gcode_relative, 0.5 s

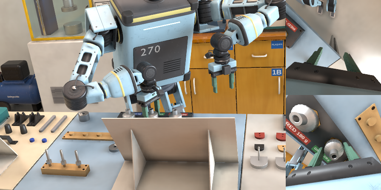R 264 -131 39, 0 0 -100, 49 -87 0, 63. L 323 189 110, 0 0 -100, -1 100 0, 68. Base. Camera 1818 -601 862, -88 25 -41, 32 94 -12

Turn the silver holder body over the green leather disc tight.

T1 G91 G1 X-0.2 Y0.1 Z0.0 A0.1 B-0.2 C62.2 S63.3
